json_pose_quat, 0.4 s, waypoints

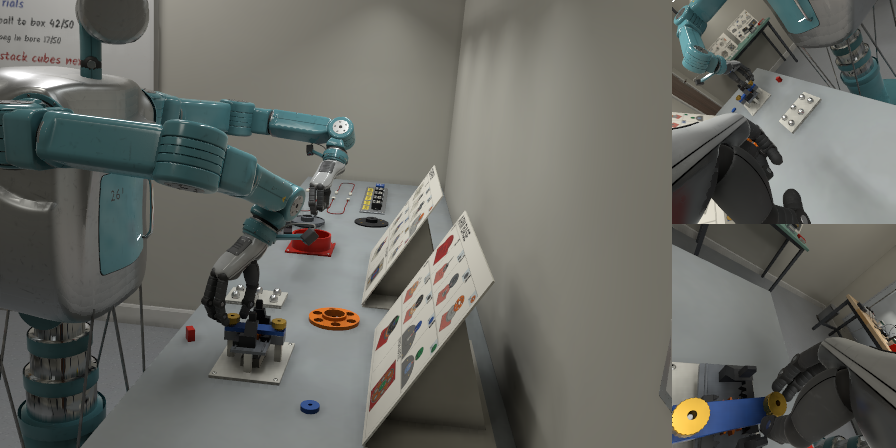R 398 -142 84, 0 0 -100, -66 -75 0, 28, tips 15 26 125, 24 68 125, 6 68 125. L 469 397 145, 0 0 -100, 18 98 0, 20, tips 17 -22 106, 17 -72 107, 6 -43 74. Base. Camera 669 -1210 533, -9 97 -24, 99 11 7
{"right": {"position": [0.398, -0.142, 0.084], "rotation": [0.002, -0.936, 0.351, 0.003], "gripper": 0.028, "thumb": [0.015, 0.026, 0.125], "index": [0.024, 0.068, 0.125], "middle": [0.006, 0.068, 0.125]}, "left": {"position": [0.469, 0.397, 0.145], "rotation": [0.002, -0.089, -0.996, 0.000], "gripper": 0.020, "thumb": [0.017, -0.022, 0.106], "index": [0.017, -0.072, 0.107], "middle": [0.006, -0.043, 0.074]}, "base": [0.000, 0.000, 0.000]}

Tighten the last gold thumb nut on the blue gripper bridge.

{"right": {"rotation": [-0.001, -0.992, 0.129, 0.002], "gripper": 0.027, "thumb": [0.015, 0.026, 0.124]}, "left": {"position": [0.469, 0.397, 0.146], "gripper": 0.021, "thumb": [0.017, -0.021, 0.106], "index": [0.016, -0.072, 0.107]}}
